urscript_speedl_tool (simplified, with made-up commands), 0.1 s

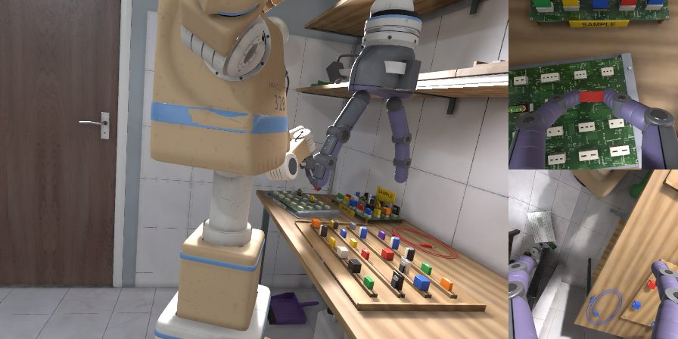R 147 65 384, 0 100 0, 86 0 51, 126, tips 0 -74 146, 0 74 147. L 301 293 1292, 50 85 16, 31 -1 -95, 19, tips 0 17 145, 0 -19 146. Base. Camera 1204, 2 19 98, 99 -11 0

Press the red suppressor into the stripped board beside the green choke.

right: speedl(in_tool([0.000, 0.000, 0.000, 0.00, 0.00, 0.00]), a=5)
right: rq_move(0)
right: set_thumb([0.000, 0.000, 0.000])
right: set_index([0.000, 0.000, 0.000])
left: speedl(in_tool([-0.070, -0.222, -0.043, 0.07, -0.04, -0.11]), a=5)
left: rq_move(246)
left: set_thumb([0.000, 0.000, 0.000])
left: set_index([0.000, 0.000, 0.000])
set_base([0.000, 0.000, 0.00])
